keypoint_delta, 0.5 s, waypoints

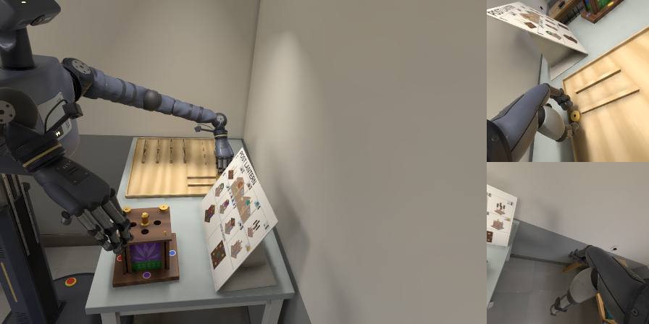R -211 400 417, 0 100 0, 96 0 -27, 96, tips 15 -12 123, 21 106 124, 4 106 125, -13 107 122, -28 104 102. L -25 769 1243, 0 100 0, -34 0 94, 34, tips 15 -22 124, 24 -71 125, 7 -71 125, -10 -40 66, -22 -39 59. Base. Camera 817, 6 50 86, 99 -11 0

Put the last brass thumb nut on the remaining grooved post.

R500500500t500500500 L501515499511500502490500496t500499500i500501500m500501500r500500500l500500500 B500500500
